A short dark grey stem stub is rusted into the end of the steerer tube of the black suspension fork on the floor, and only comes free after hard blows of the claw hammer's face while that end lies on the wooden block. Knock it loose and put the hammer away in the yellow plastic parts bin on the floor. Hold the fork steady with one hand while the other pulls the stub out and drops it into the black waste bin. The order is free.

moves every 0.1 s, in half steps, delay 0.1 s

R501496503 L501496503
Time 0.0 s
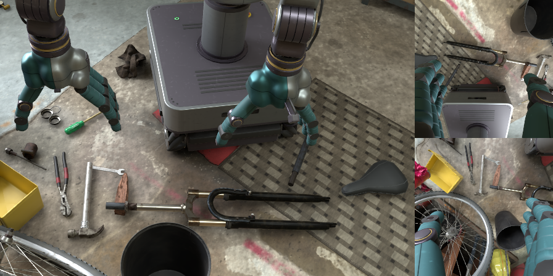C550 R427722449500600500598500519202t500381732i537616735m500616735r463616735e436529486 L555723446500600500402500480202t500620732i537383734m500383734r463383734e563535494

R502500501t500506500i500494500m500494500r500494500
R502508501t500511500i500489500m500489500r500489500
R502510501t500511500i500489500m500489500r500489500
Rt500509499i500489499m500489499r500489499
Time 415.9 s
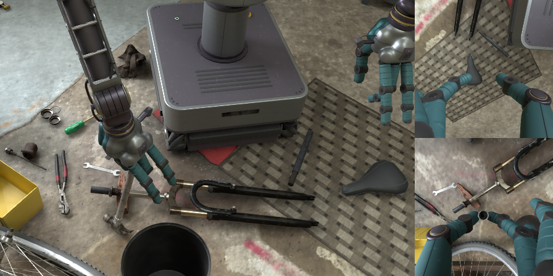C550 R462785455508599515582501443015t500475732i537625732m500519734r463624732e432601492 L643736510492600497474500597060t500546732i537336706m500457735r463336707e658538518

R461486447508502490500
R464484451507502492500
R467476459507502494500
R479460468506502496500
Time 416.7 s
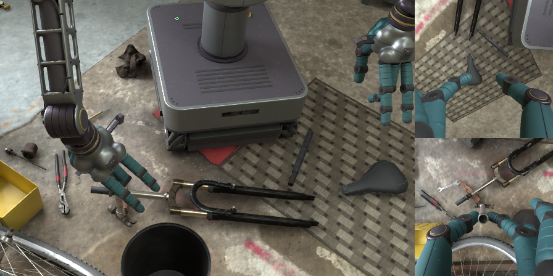C550 R452771442518595526582500443015t500475732i537625732m500518734r463624732e432609497 L643736510492600497474500597060t500546732i537336706m500457735r463336707e658538518

R498440499e476466496
R500452500e486478497
R502466501e496488494
Re502502496
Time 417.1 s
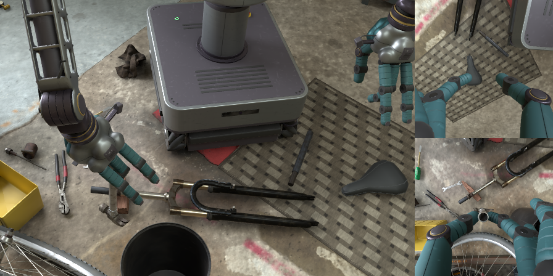C550 R452762441518595526582500443015t500475731i537625732m500518734r463624732e425599496 L642736510492600497474500597060t500546732i537336706m500457735r463336707e658538518

R501490503
hold
hold
R500498500
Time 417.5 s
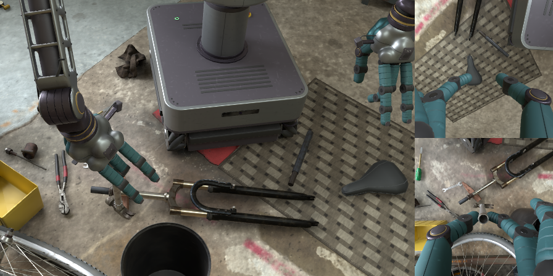C550 R452761441518595526582500443015t500475731i537625732m500518734r463624732e424598496 L642736510492600497474500597060t500546732i537336706m500457735r463336707e658538518

R500508500
R502518501
R502524501502500501500
R502532501
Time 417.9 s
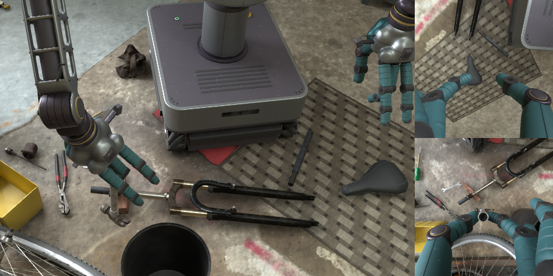C550 R452764441519595527582500443015t500475731i537625732m500518734r463624732e426601496 L642736510492600497474500597060t500546732i537336706m500457735r463336707e658538518

R499538502
R499542502
R497542501
R500538500
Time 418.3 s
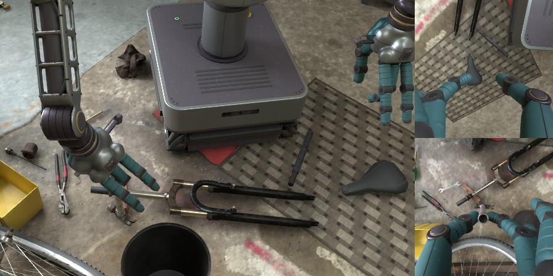C550 R452773441519594528582500443015t500475731i537625732m500518734r463624732e433611497 L642736510492600497474500597060t500546732i537336706m500457735r463336707e658538518

R500530500
R501522498
R500516500
R500506500
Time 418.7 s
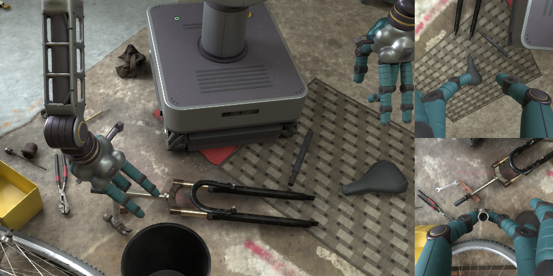C550 R452780441519594528582500443015t500475731i537625732m500518734r463624732e441620498 L642736510492600497474500597060t500546732i537336706m500457735r463336707e658538518

hold
hold
R499496502
hold
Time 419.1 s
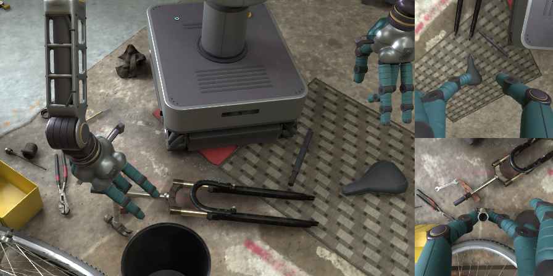C550 R452781441518594527582500443015t500475731i537625732m500518734r463624732e442621498 L642736510492600497474500597060t500546732i537336706m500457735r463336707e658538518

hold
R501498503
R501502503
R501504503
R501492503
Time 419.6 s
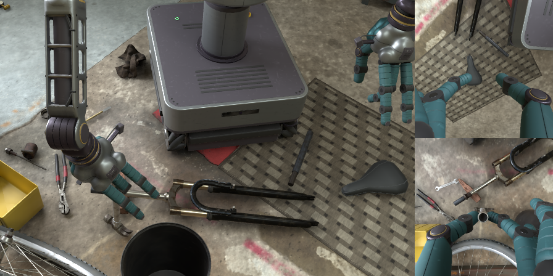C550 R452781441518595527582500443015t500475731i537625732m500518734r463624732e442621498 L642736510492600497474500597060t500546732i537336706m500457735r463336707e658538518

hold
hold
hold
hold
hold
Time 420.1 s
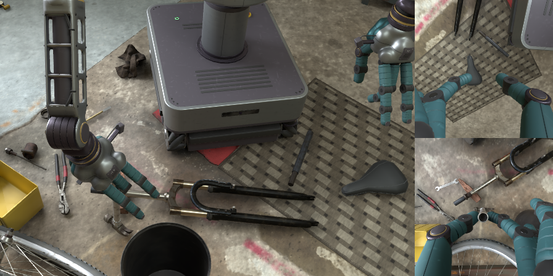C550 R452781441518595527582500443015t500475731i537625732m500518734r463624732e441621498 L642736510492600497474500597060t500546732i537336706m500457735r463336707e658538518

R496494498
R493494497
R491496496
R493500497t500514495m500480492
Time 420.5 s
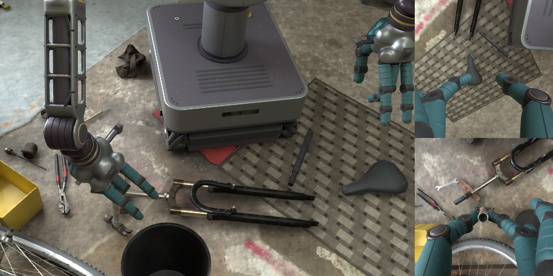C550 R451781441519594527582500443015t500475732i537625732m500518734r463624732e442622498 L642736510492600497474500597060t500546732i537336706m500457735r463336707e658538518

R494498498t500505498m500493497
Rt500499500m500501500
Rt500499500m500501500
Rt500498500m500501500
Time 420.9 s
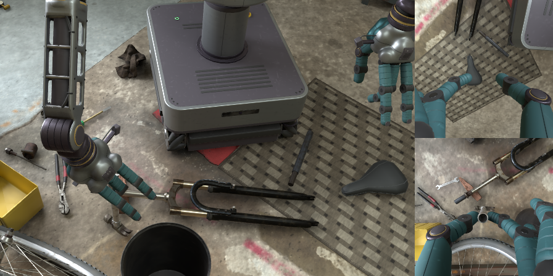C550 R450781440519594527582500443018t500474732i537625732m500520734r463624732e444623498 L642736510492600497474500597060t500546732i537336706m500457735r463336707e658538518

Rt500498500m500502500
Rt500495500i500507497m500506500r500507497
Rt500494500i500523488m500507500r500521489
Rt500494500i500527485r500522488
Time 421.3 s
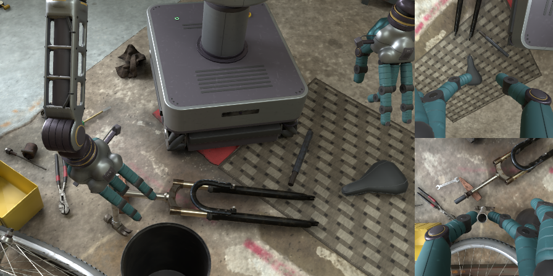C550 R450782440518595527582500443025t500470732i537628730m500524734r463628731e444623498 L642736510492600497474500597060t500546732i537336706m500457735r463336707e658538518

Rt500499500i500525484r500522487
Rt500502500i500518487r500520486
Ri500512490r500516487
Ri500507494r500510491
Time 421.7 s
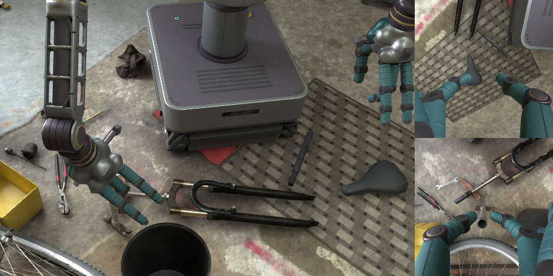C550 R450782440518595527582500443031t500468732i537659712m500528734r463656714e444623498 L642736510492600497474500597060t500546732i537336706m500457735r463336707e658538518

Ri500504497
Ri500502498r500503497
Rr500501499
R500492500r500501500
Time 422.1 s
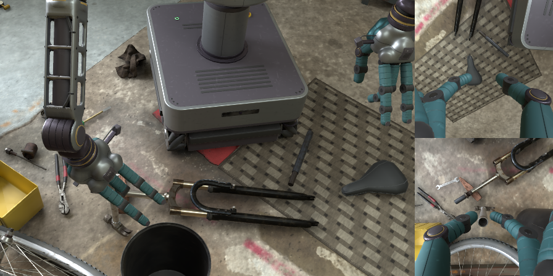C550 R450782440518595527582500443030t500469732i537663708m500528734r463662708e444623498 L642736510492600497474500597060t500546732i537336706m500457735r463336707e658538518

R497486497i500505495
R495482496t500505500i500505495m500495500r500502499
Ri500505495
Rt500505500
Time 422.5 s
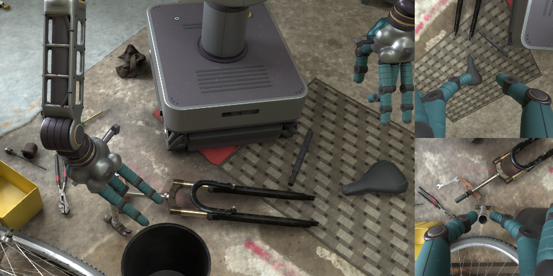C550 R449780439518595527582501443026t500471732i537659711m500526735r463664707e444622498 L642736510492600497474500597060t500546732i537336706m500457735r463336707e658538518

Rt500505500m500495500
Rt500499500m500495500
Rt500501500m500499500
Rt500507497i500504497m500490496r500499501
Rt500516494i500499501m500480491r500494505
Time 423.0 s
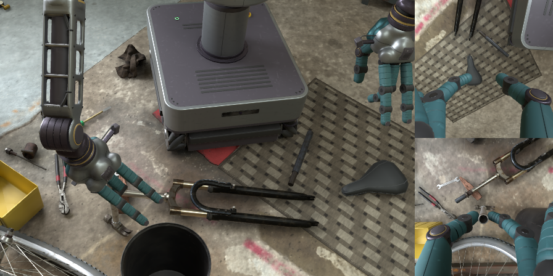C550 R449780439518595527582500443020t500473732i537658712m500522735r463663708e443622498 L642736510492600497474500597060t500546732i537336706m500457735r463336707e658538518

Rt500520492i500493505m500473488r500489509
Ri500488509r500488509
Ri500490508m500473488r500490508
Rt500518493i500489507r500490507
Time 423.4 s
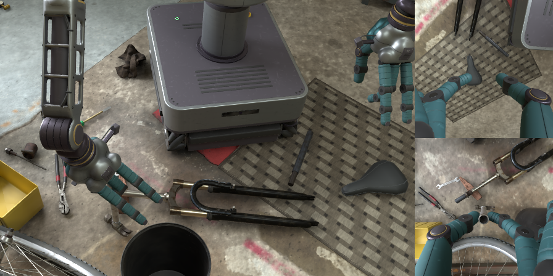C550 R449780439518595527582500443016t500476731i537652717m500521734r463653716e443622498 L642736510492600497474500597060t500546732i537336706m500457735r463336707e658538518

Ri500489507r500489507
Ri500494504r500493505
Rr500492505
hold
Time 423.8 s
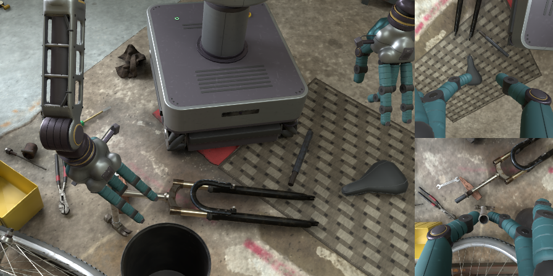C550 R449780439518595527582500443016t500476731i537635729m500521734r463641724e443622498 L642736510492600497474500597060t500546732i537336706m500457735r463336707e658538518

Ri500506496r500498501
Rr500499500
Rr500498501
hold
Rr500496502
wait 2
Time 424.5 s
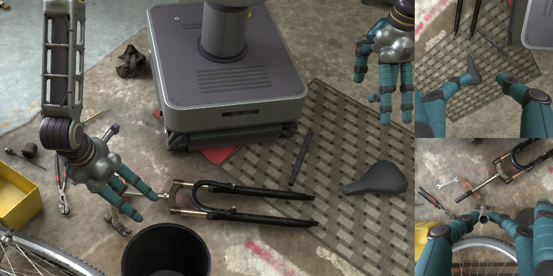C550 R449780439518595527582500443016t500476731i537637727m500521734r463633729e443622498 L642736510492600497474500597060t500546732i537336706m500457735r463336707e658538518

R500468500r500497501
R500442500
R498418499498500499500r500497501
R499410502r500496501
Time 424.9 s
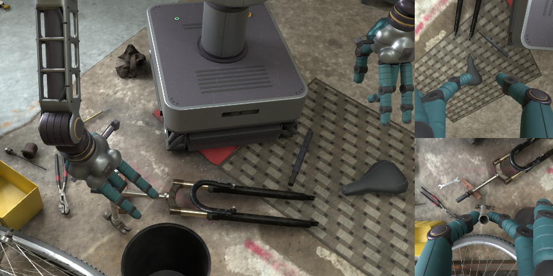C550 R449774439517595527582501443016t500476731i537637727m500521734r463629730e438616497 L642736510492600498474500597060t500546732i537336706m500457735r463336707e658538518

R503410503501502498500
R506416507503506497500r500496501
R515430517503510497500e461448506
R522438526503514497500e458454513
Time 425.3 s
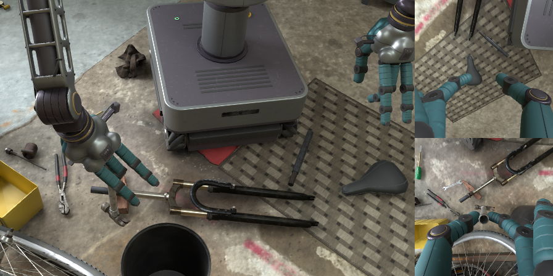C550 R450759440518595525581500441016t500476731i537637727m500521734r463625732e425596495 L642736510492600498474500597060t500546732i537336706m500457735r463336707e658538518

R534450538502520496500e461454512
R539460546502526496500e465454512
R547468554504530495500e471458512
R551472555504532495500
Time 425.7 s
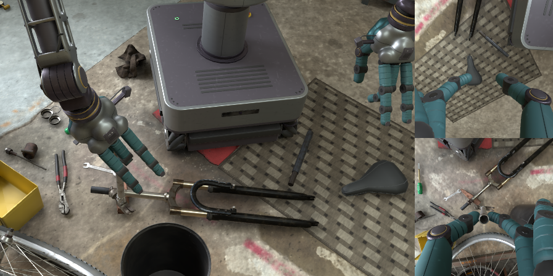C550 R457751448522595521570500429016t500476731i537637727m500521734r463624732e416584498 L642736510492600498474500597060t500546732i537336706m500457735r463336707e658538518

R553474554502534496500
R556476553502534496500
R558478549503532497500
R560482544503532497500
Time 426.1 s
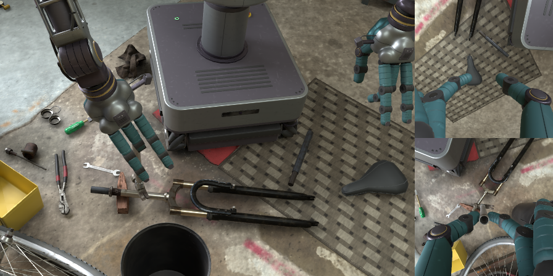C550 R468748458527595515551499414016t500476731i537637727m500521734r463624732e412573499 L642736510492600498474500597060t500546732i537336706m500457735r463336707e658538518

R564484539503532497500
R567486538503532497500
R567488536502532496500
R567490536502532496500
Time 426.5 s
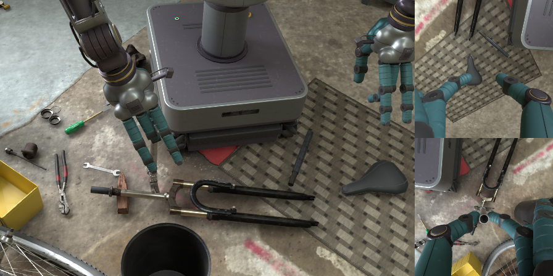C550 R481746466531595509529500404016t500476731i537637727m500521734r463624732e416565495 L642736510492600497474500597060t500546732i537336706m500457735r463336707e658538518

R568488534503532499500
R570488535503532499500
R570488535503532499500
R567490536503532499500
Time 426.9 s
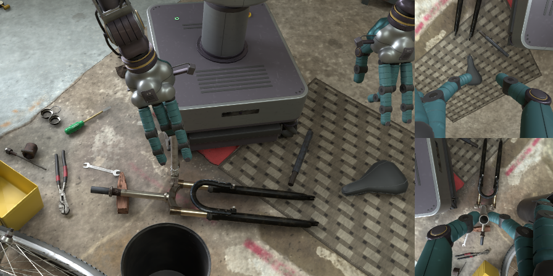C550 R494745472533595501505499400016t500476731i537637727m500521734r463624732e430558485 L643736510492600497474500597060t500546732i537336706m500457735r463336707e658538518

R568490534503530499500
R568490534503530499500e605490461
R568490534502532501500e605498465 Le497506497
R568490534502532501500e600500472
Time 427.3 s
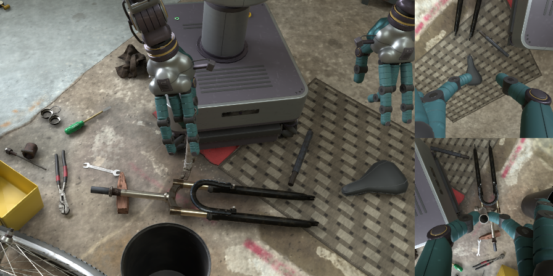C550 R508745478533594493481499402016t500476731i537637727m500521734r463624732e451555477 L643736510492600497474500597060t500546732i537336706m500457735r463336707e658538518

R565494535502532501500
R565494531502532501500
R564498533502532501500
R565500531500532500500
